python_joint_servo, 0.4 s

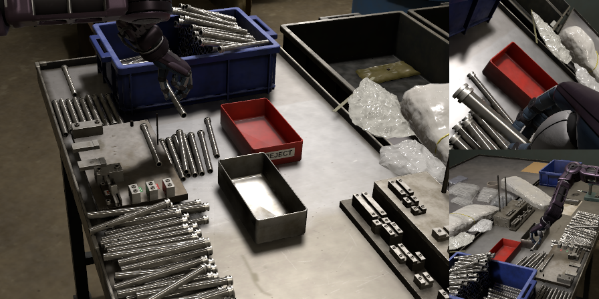R joints 94 14 -122 103 -129 64 -73, 489 21 154, -10 0 -100, 100 -1 -10, 9, tips 12 29 105, 20 50 105, 5 50 105, -8 35 47, -18 35 43. Torso joints 810. Camera 95 -1388 906, 30 80 -52, 94 -34 2
arm.servo_j([1.641, 0.239, -2.129, 1.795, -2.247, 1.112, -1.274])
arm.gripper.move(0.009)
arm.move_thumb(0.012, 0.029, 0.105)
arm.move_index(0.020, 0.050, 0.105)
arm.move_middle(0.005, 0.050, 0.105)
arm.move_ring(-0.008, 0.035, 0.047)
arm.move_little(-0.018, 0.035, 0.043)
torso.move(0.810)

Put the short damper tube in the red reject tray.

arm.servo_j([1.623, 0.201, -2.070, 1.441, -2.188, 0.981, -1.552])
arm.gripper.move(0.000)
arm.move_thumb(0.015, 0.045, 0.099)
arm.move_index(0.018, 0.043, 0.103)
arm.move_middle(0.005, 0.043, 0.102)
